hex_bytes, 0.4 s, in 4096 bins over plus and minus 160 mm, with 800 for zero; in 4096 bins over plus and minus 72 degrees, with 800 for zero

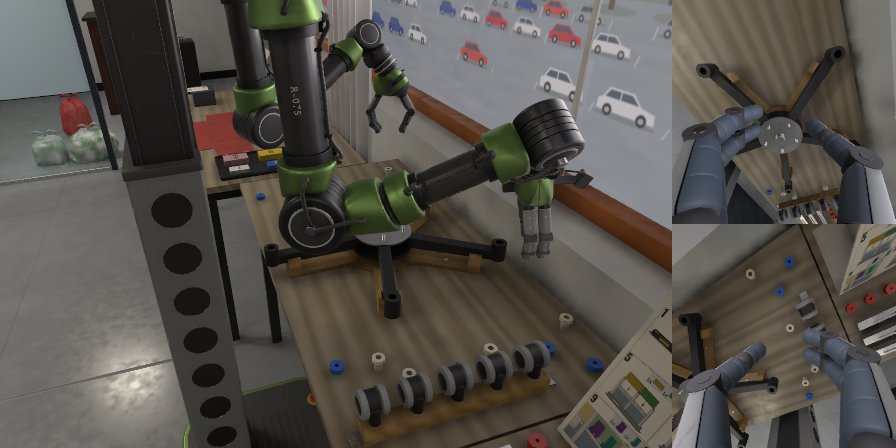R 316 459 720, 14 99 4, -11 6 -99, 40, tips 0 -29 145, 12 28 147, -12 28 146. L 131 448 1281, 0 100 0, 98 0 -21, 47, tips 0 32 146, 12 -31 146, -12 -32 146. Base. Camera 740, -2 50 86, 100 3 0

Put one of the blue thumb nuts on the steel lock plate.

8DD7B3B517E87BB7AFAFD8008008008008008008008008007FE7F7800800800800A18800800800800800800800800800800800800
